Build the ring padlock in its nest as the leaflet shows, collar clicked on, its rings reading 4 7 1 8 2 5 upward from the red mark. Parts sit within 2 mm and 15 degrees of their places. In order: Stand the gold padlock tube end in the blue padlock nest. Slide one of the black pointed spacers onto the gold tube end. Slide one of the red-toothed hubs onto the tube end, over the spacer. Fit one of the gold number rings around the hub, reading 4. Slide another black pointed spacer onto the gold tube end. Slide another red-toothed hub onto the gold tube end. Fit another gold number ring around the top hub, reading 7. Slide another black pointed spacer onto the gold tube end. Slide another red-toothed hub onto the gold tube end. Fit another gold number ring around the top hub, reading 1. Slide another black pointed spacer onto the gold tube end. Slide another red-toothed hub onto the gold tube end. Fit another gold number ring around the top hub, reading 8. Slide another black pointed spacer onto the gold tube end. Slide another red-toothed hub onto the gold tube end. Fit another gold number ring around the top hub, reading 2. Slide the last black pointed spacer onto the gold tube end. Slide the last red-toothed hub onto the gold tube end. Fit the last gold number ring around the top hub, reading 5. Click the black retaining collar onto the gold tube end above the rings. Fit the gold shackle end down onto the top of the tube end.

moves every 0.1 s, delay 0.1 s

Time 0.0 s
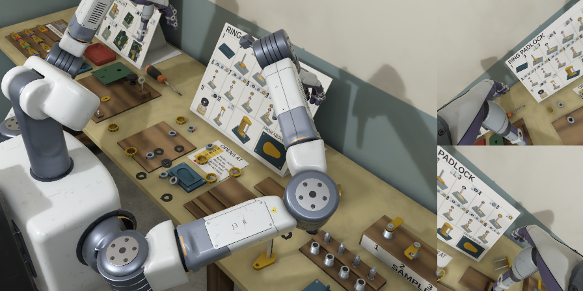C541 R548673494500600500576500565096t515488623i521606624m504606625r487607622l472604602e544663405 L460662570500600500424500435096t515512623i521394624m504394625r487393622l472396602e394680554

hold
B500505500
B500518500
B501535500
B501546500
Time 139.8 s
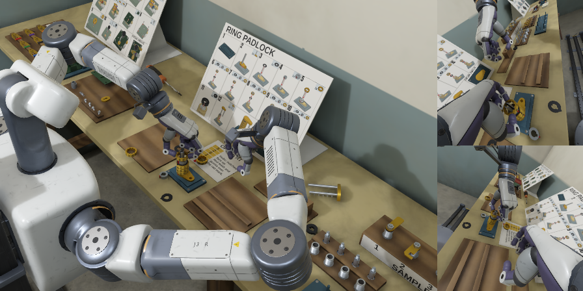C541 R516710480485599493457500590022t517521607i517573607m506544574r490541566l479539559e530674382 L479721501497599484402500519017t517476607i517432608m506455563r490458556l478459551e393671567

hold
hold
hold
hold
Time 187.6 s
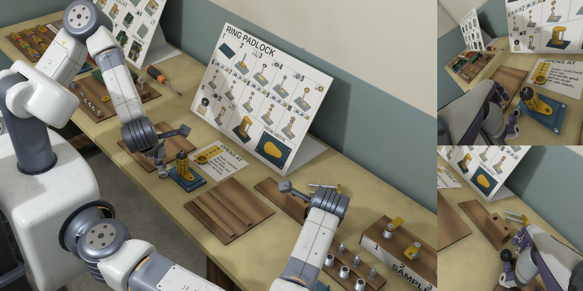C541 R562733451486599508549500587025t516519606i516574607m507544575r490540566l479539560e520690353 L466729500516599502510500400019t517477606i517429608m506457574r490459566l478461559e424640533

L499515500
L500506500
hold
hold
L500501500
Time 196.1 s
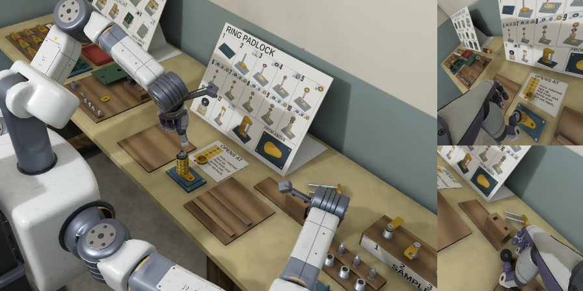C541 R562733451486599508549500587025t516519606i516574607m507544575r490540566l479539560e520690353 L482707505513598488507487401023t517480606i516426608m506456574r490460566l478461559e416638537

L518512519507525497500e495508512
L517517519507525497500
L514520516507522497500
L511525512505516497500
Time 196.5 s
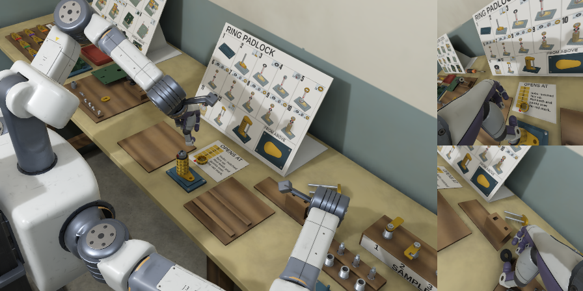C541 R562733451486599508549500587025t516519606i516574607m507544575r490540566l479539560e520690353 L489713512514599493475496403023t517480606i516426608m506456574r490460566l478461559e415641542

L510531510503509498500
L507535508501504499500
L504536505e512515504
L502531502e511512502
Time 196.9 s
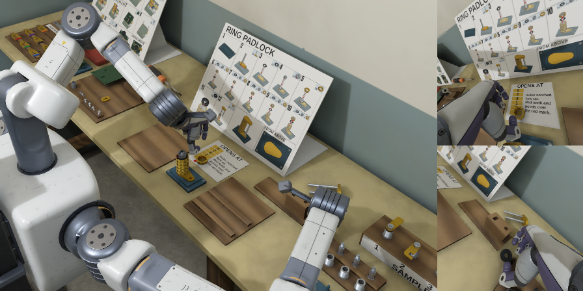C541 R562733451486599508549500587025t516519606i516574607m507544575r490540566l479539560e520690353 L492724515514599494466499406023t517480606i516426608m506456574r490460566l478461559e417646545

L501523500e509509500
L500514500
hold
hold
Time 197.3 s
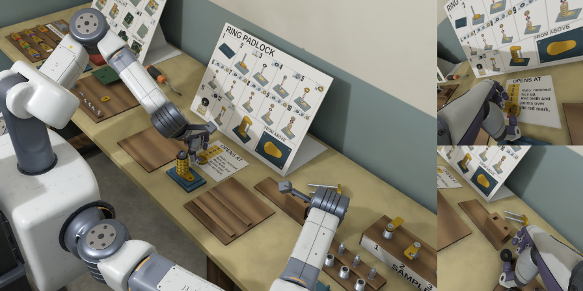C541 R562733451486599508549500587025t516519606i516574607m507544575r490540566l479539560e520690353 L492732515515599494466499406023t517480606i516426608m506456574r490460566l478461559e420651545

hold
hold
L500501500
L500503500
L500505499
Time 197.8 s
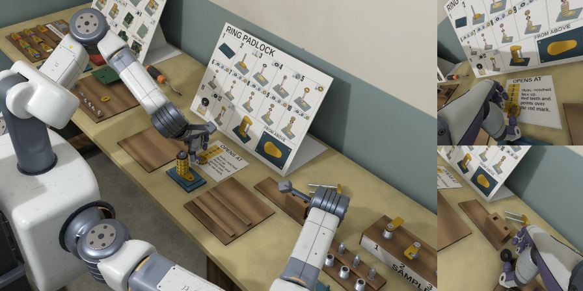C541 R562733451486599508549500587025t516519606i516574607m507544575r490540566l479539560e520690353 L492732515515599494466499406023t517480606i516426608m506456574r490460566l478461559e420651545

L500506499
L500506499
L500506500
L500506500
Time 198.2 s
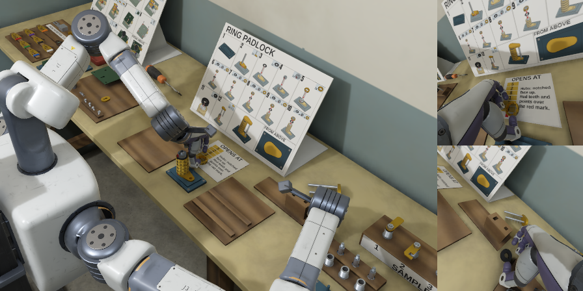C541 R562733451486599508549500587025t516519606i516574607m507544575r490540566l479539560e520690353 L492735515515599494466499406023t517480606i516426608m506456574r490460566l478461559e422652545

L500506500
L500505500
L500504500
L500503500
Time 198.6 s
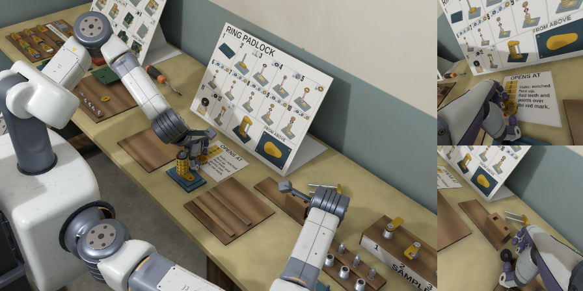C541 R562733451486599508549500587025t516519606i516574607m507544575r490540566l479539560e520690353 L492737515515599494467499406023t517480606i516426608m506456574r490460566l478461559e422653546

hold
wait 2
Lt500495500i500505500
hold
Li500505500
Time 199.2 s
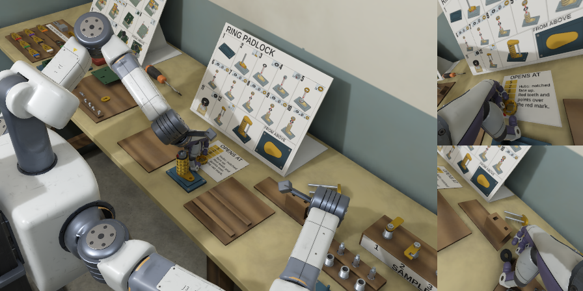C541 R562733451486599508549500587025t516519606i516574607m507544575r490540566l479539560e520690353 L492737515515599494466499406020t517478606i517429608m506456574r490460566l478461559e423653546

Lt500499500
Lt500500499
Lt500498499i501504498m500500497r500500497l501500498
Lt500497499i501505498
Lt500499500i500502499m500500497r500500497l501500497
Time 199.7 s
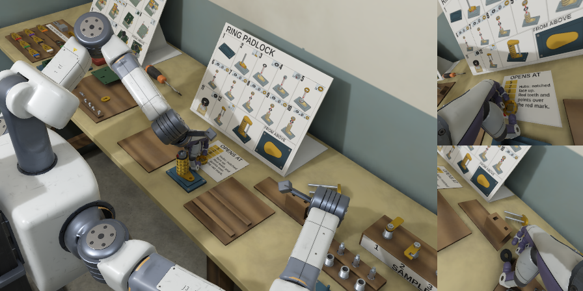C541 R562733451486599508549500587025t516519606i516574607m507544575r490540566l479539560e520690353 L492737515515599494467499406017t517476606i517431607m506456572r490460564l479461558e423653546

L500496500t500498500i500503500m500500497r500500497
L500489500m500500497l500500498
L500478500t500497499m500500497r500499498l500499498
L500468499r500499498e489483496
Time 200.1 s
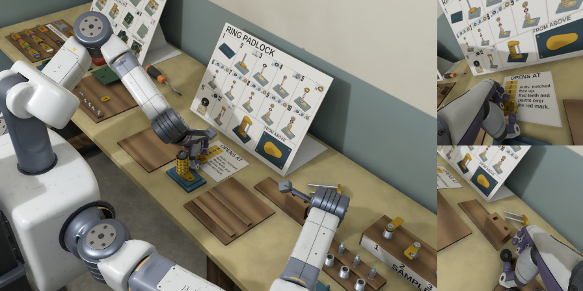C541 R562733451486599508549500587025t516519606i516574607m507544575r490540566l479539560e520690353 L492735515515599494466499406017t517476607i517431608m506456569r490460561l479461556e421652546

L498458498e484478495
L496450495e481475494
L494454493501504500500
L495469494501511500500
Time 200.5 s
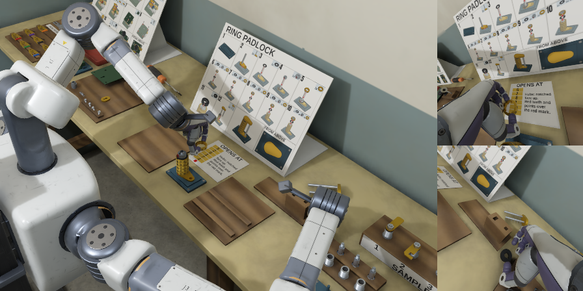C541 R562733451486599508549500587025t516519606i516574607m507544575r490540566l479539560e520690353 L491718514515599494466500406017t517476606i517431608m506456567r490459560l479460554e414643544

L496485496500519500500i501504498
L497491498500525500500
L497493497500531500500
L496493496500536500500e471514523
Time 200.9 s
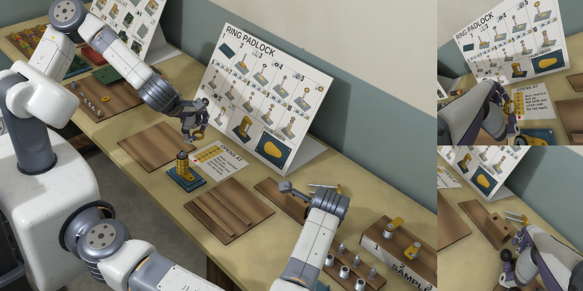C541 R562733451486599508549500587025t516519606i516574607m507544575r490540566l479539560e520690353 L489711512513599491442500418016t517476606i517431608m506456567r490459560l479460554e406645550

L496493495499538500500e470517523
L495493495499540500500r500499499l500500499e472520522
L494494494500541500500t500497499i500505498m500499498
L494495493500541500500t500496499r500499498l500499498
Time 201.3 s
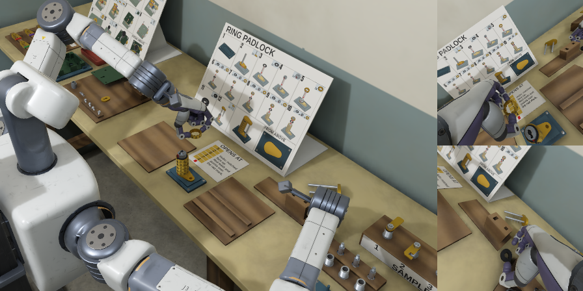C541 R562733451486599508549500587025t516519606i516574607m507544575r490540566l479539560e520690353 L487708510506599486409500458016t517476606i517431608m506456567r490459559l479460554e395652559

L494496492500541500500t500495499i501506498m500500497r499499498
L495497492499541500500t500495498i501507497m500500498r499499498l500499498
L495498493499541499500t500494498m500499498
L495499493500541500500r500499499e508527509
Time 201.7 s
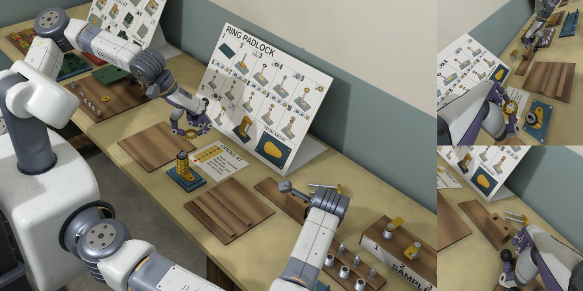C541 R562733451486599508549500587025t516519606i516574607m507544575r490540566l479539560e520690353 L485707507498599485401500512017t517475606i517432608m506456564r490457557l478458552e393663564

L495500493500541500500e514526506
L495500493500541500500t500495499i501506498r500500499e521524502
L496501495500538500500t500496499i501505498e523522500
L497501496500535500500t500497499e524517497
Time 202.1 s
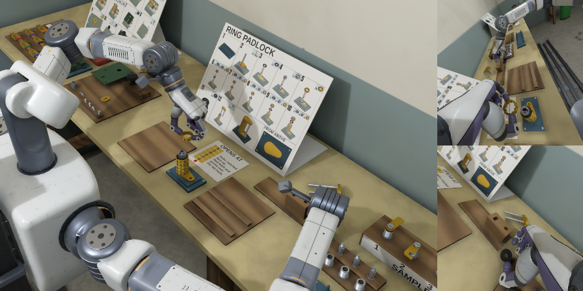C541 R562733451486599508549500587025t516519606i516574607m507544575r490540566l479539560e520690353 L482707504490599488421500562017t517475607i517432608m506455563r490457556l478458551e400673566

L497502495500529500500t500496498e522513496
L496504493500523500500t500498499i500503499m500501501r500500501e517509496
L495510493500515500500m500501502r500501502l501501501
L494520493l501501502
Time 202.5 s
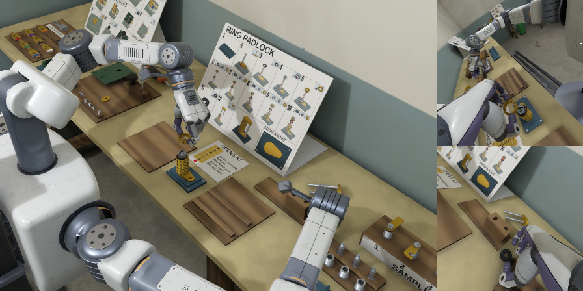C541 R562733451486599508549500587025t516519606i516574607m507544575r490540566l479539560e520690353 L481708502487599492449500586017t517475606i517431608m506455564r490457557l478458551e407677564

L495523495m500500502r500501502
L497517498
L499509500
hold
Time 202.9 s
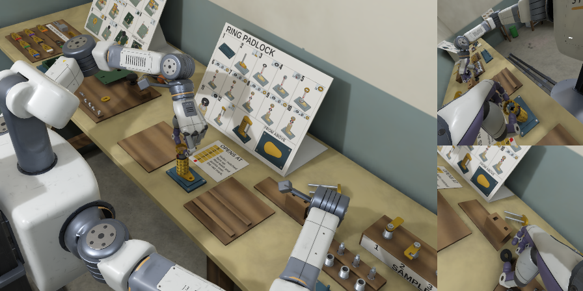C541 R562733451486599508549500587025t516519606i516574607m507544575r490540566l479539560e520690353 L479715501486599492452500588017t517475606i517431608m506455566r490458559l479459553e406680565

hold
hold
L500500500500501500500
R500502500500501500500 L501501499500508501500
R500505500500503500500 L501503499501514501500
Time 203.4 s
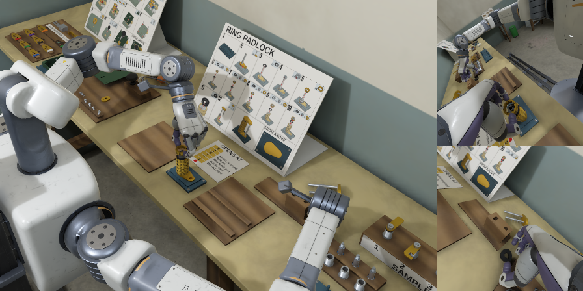C541 R562733451486599508549500587025t516519606i516574607m507544575r490540566l479539560e520690353 L479715501486599492453500588017t517475606i517431608m506455566r490458559l479459553e407681565

R500507500500504500500 L501504499501512501500
R500507500500504500500 L501504500
R499505500500503500500 L500503500
R499505501 L500503500
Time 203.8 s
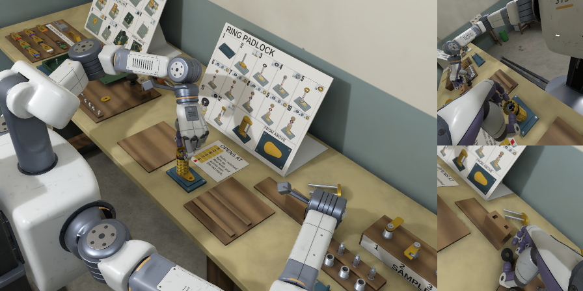C541 R562735452486599508554500584025t516519606i516574607m507544575r490540566l479539560e519691353 L480717501484599495465499594017t517475606i517431608m506455566r490458559l479459553e411683564

R500506501500501500500 L500503500
R500507500 L500503500
R500505500 L500504500
R500503500 L500504500
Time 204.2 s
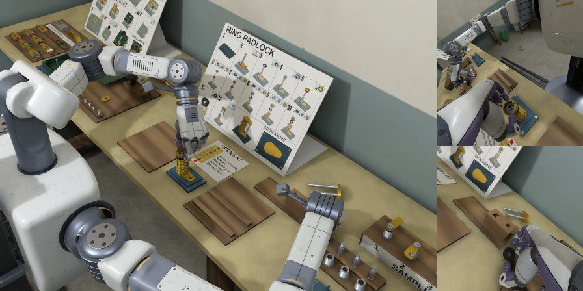C541 R562737452487599509555500584025t516519606i516574607m507544575r490540566l479539560e519691353 L480718501484599495465499593017t517475606i517431608m506455566r490458559l479459553e411683564

hold
hold
hold
R500501499t500505500i500495500 L500500500500495500500e494495502
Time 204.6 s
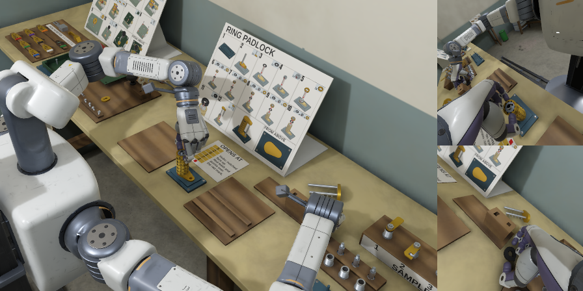C541 R562738452487599509555500584025t516519606i516574607m507544575r490540566l479539560e519691353 L480719501484599495464499593017t517475606i517431608m506455566r490458559l479459553e411684564

L499500500500489500500m500501501r500500501l500500501
L499500500500486499500
Rt500502500i500496500 L500500500500487499500m500500502
Ri500496500 L501500500500496500500
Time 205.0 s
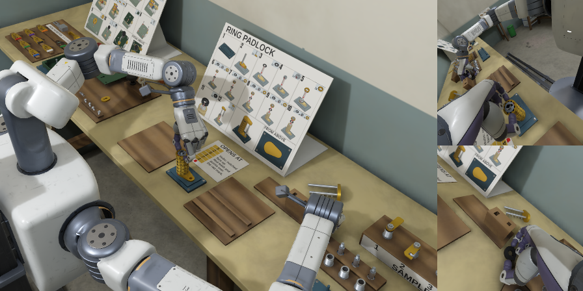C541 R562738452487599508555500584018t517523606i517569607m507544575r490540566l479539560e519691353 L479719500486599493450499587016t517475606i517431608m506456567r490458560l478459554e406682565

Rt500502500i500496500 L501500500500504500500t500499500i501503499
Rt500503500i500496500 L500500500500506500500i500501500m500500499
Rt500501500i500500501 Lt500501500i500499500
Rt500502499i500498499m500500499r500501499l500500499 Lt499503500i499497500
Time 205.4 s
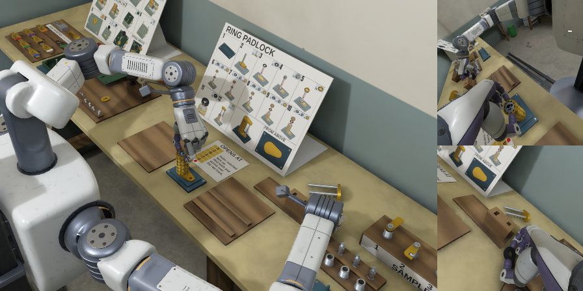C541 R562738452487599508555500584015t517524606i517566608m507544575r490540566l479539560e519691353 L479719501486599494454499589018t517476607i517430608m506456567r490458560l478459554e407682565

Rt500503499i501497498m500500497r500500497l500500497 Lt499505500i499495500
Rl501500497 Lt499506500i499494499m500501503r500500502l500500502
Ri501496499m500500497r500500497 Lt500503500m500501505r500501504
Rt500502499m500500497r500500497l501501498 Li500499500m500500506r500501505
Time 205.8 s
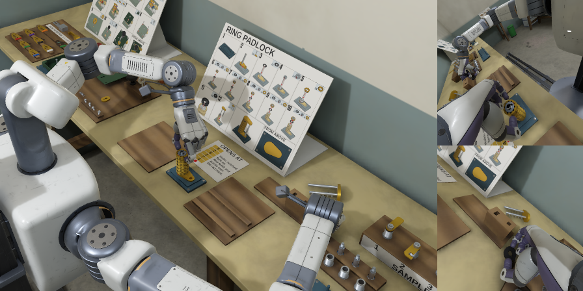C541 R562738451487599509555500584014t517526606i518566607m507544571r490540563l479539557e519691353 L479719501486599494454499589026t516482607i516424608m506457570r490459562l478459556e407682565

Rt500501499i500496499m500500497l500500498 Lr500501503l500500502
Rt500501500i500497499m500500497r500501498l500500498 Lr500500502
Rl500500499 L500498500m500500501
L500489500r500500501l500500501
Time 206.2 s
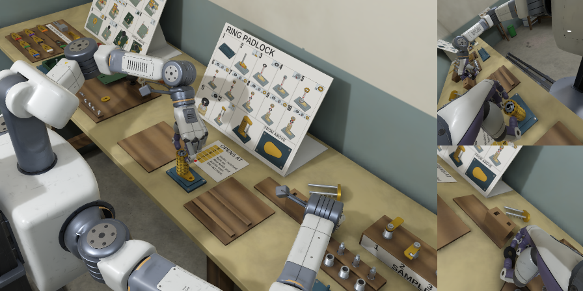C541 R562738452487599509555500584014t517526606i517566608m507544568r491541560l479540554e519691353 L479719501486599494454499589026t517482607i516425608m506456574r490459565l478460557e407682565

L500479501
L499475507500498500500e496486499
R500500500i501496499r499501500 L496478514500494500500l501501501
R500493501m500500499r499501499 L494486522500487500500l501501502
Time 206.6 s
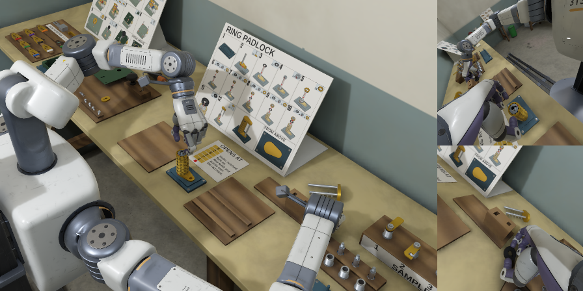C541 R562738451487599509555500584014t518526607i517566608m507544568r490541560l479540554e519691353 L479710503486599493451499587026t517482607i516425608m506456574r490460566l478460558e405678565

R500485501t500502499i501495499l500501499 L491494527500480500500l501501501
R498473502t499501499i500497499 L489498538500473500500
R494466503 L485500547500468500500e446497510
R484462509500501500500m500500501r500500501l500500501 L483500556500464500500e442496507
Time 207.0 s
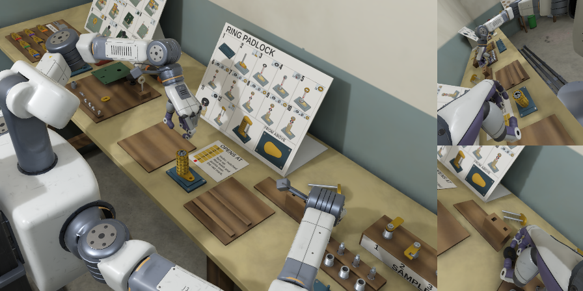C541 R561729452487599509555500584014t517526607i517566608m507544567r490542559l478541554e520690353 L475709517489599489425499566026t517482607i516425608m506456574r490460566l479461559e389677569

R476464514500503500500 L481500559500462500500e440499504
R473473515502510500500 L481500560500461499500e445501500
R474484514503517501500 L482500559500461499500e451502497
R465490518504523501500 L484500553500464500500e460502496
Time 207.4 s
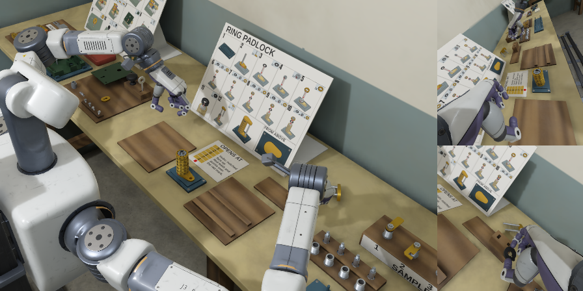C541 R551718458488598512565498576014t517526607i517566608m507544568r490541560l478541555e520687354 L468709540497599484402500519026t517482607i516425608m506456574r490460566l479461559e367677570

R454491525505525501500i501496499 L486500546500468500500e470503496
R445491530505526501500t500502499i501496498m500500499r500500499l501500499 L490500533501474500500e480499496
R442491532505527501500i501495498 L493501523501479500500
R441491532505527500500m500500498r500501498l501500498e521471557 L495502516501487500500
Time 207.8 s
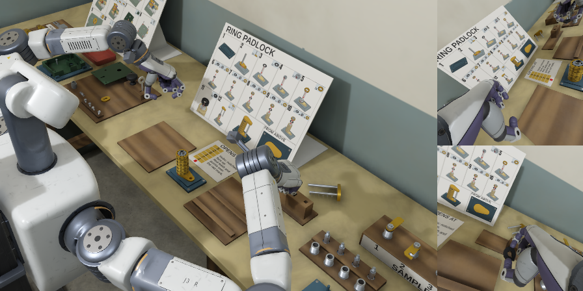C541 R532714468493597522587495550014t517526607i518566608m507544567r490541560l478541554e525683363 L464709554503599484402500481026t517482607i516425608m506456574r490460566l479461559e358677568

R441491533505527499500t500503498 L495504516
R440491533505527499500m500501498 L496503512
R440491534504526499500e503459601 L498502506500500500500
R440491533504526499500e483443603
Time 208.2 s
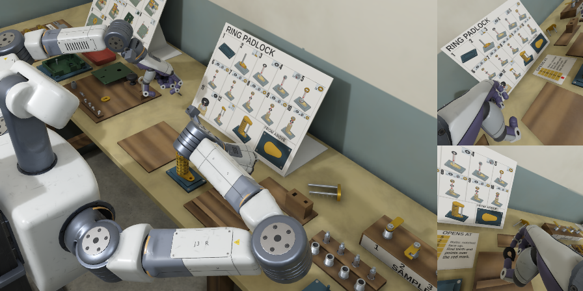C541 R509711481504595530598491515014t517526607i518566608m507545565r490542558l479541553e530669395 L462710559504599485403500476026t517482607i516425608m506456574r490460566l479461559e356678568

R441491532504526498500e459430600 L501500499
R449493527503525497500e447433582
R457495523502523497500e443447566
R468500518502517498500e451464546
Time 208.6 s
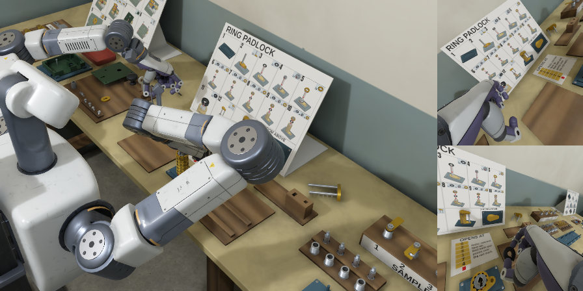C541 R489708492519593531597486482014t517526607i518566608m507545565r490542558l479541553e513644429 L462710559504599485403500476026t517482607i516425608m506456574r490460566l479461559e356678568

R475505514501511499500e460475532
R484512509501505500500e471484520
R491515505e480488512
R497512502500500501500i500496498e489493505
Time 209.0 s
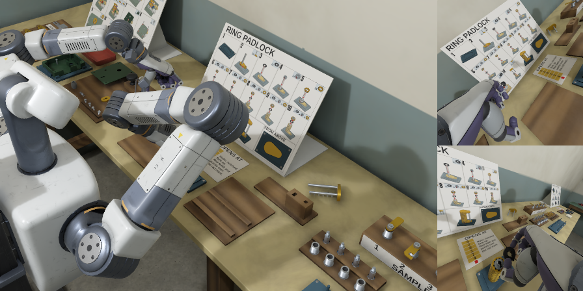C541 R482712497523593530595485472014t517526607i518566608m507545565r490542558l479541553e499636439 L462710559504599485403500476026t517482607i516425608m506456574r490460566l479461559e356678568

R499506500t499501499i500497499m500499501
Rm500499502r500499501l500500501
Rl500500502
Rm500500502r500499502
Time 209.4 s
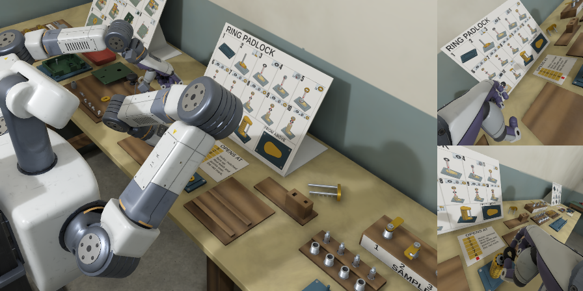C541 R482713497522593530595486472014t517526607i517566608m507544566r490541559l478541554e498635439 L462710559504599485403500476026t517482607i516425608m506456574r490460566l479461559e356678568

R500500501500500501500
R499500503500499503500
R498501505500499504500
R497501505500499505500
R497501505500499505500
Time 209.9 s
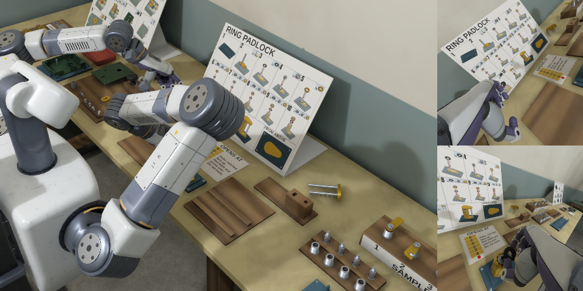C541 R481713498519594530596490473014t517526607i517566608m507544567r490541560l478541555e500637439 L462710559504599485403500476026t517482607i516425608m506456574r490460566l479461559e356678568

R497501505500499505500
R497501505500499504500
R498501504500499504500
R499503503499499503500
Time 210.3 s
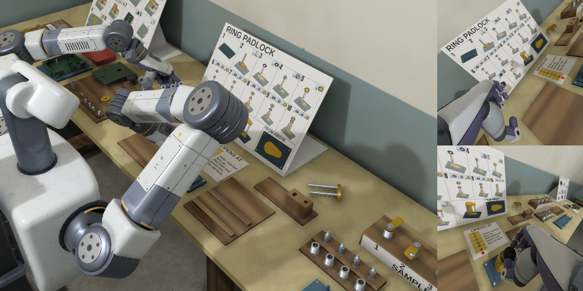C541 R480714500513595530596495474014t517526607i517566608m507544567r490541560l478541555e501638439 L462710559504599485403500476026t517482607i516425608m506456574r490460566l479461559e356678568

R500504501498500503500
R501504501498500502500
R501502501497500503500
R501501501495500506500
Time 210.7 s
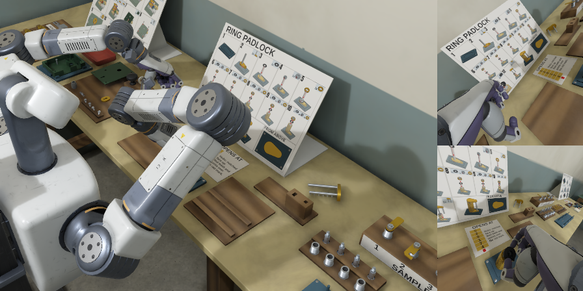C541 R479715500509596528597499475014t517526607i517566608m507544567r490541560l478541555e503639439 L462710559504599485403500476026t517482607i516425608m506456574r490460566l479461559e356678568

R501501501493500509500
R501501501493500509500
R501501500495500507500 L500500500
R500500500497500504500
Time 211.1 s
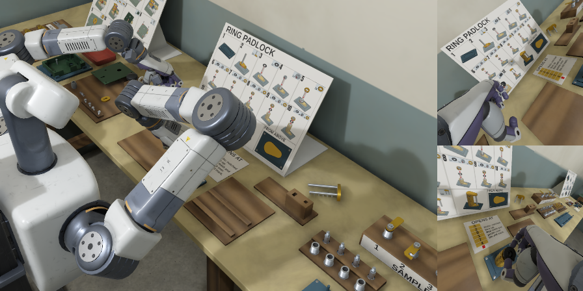C541 R479716500498598519596507474014t517526607i517566608m507544567r490541560l478541555e506642438 L463710559504599485403500476026t517482607i516425608m506456574r490460566l479461559e356678568

hold
Rt501502499i501497499m500500501
Rl501499500
R500500500500499499500
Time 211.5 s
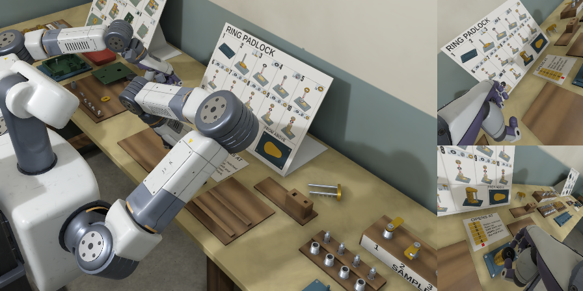C541 R479716500496598518596509474013t517526607i518565608m507544568r490541560l478541555e506642438 L462710559504599485403500476026t517482607i516425608m506456574r490460566l479461559e356678568

R500499500499496498500t500502499
R500499500499493497500i500498499
R500499500499494498500t500501500i500499500m500500501r500500501l500500501
Rt500498500i500503500
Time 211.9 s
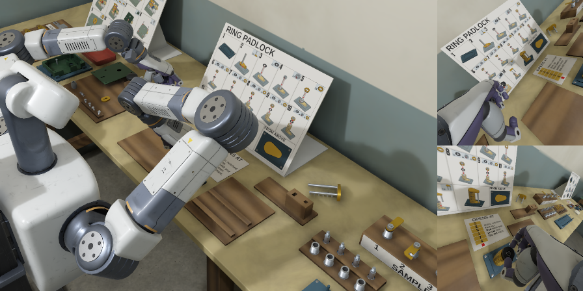C541 R479715500498599517598506480011t517528606i518564607m507544568r490541560l479540555e506642438 L462710559504599485403500476026t517482607i516425608m506456574r490460566l479461559e356678568

R501500500500499500500t499493500i499508500m500500502r500500502l500500501
Rt499493500i499508500m500500503r500500502l500500502
Rm500499504r500499503
Rr500500502
